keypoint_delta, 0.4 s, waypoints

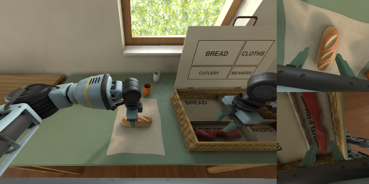R 374 388 191, 0 100 -7, 0 -7 -100, 40. L -27 446 251, -1 100 1, -1 -1 100, 74. Base. Head 0 45. Camera 530, 0 70 71, 100 0 0

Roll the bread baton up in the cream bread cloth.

R428494475500497505501502517 L478498469501501493501499505 B500500500 E500501
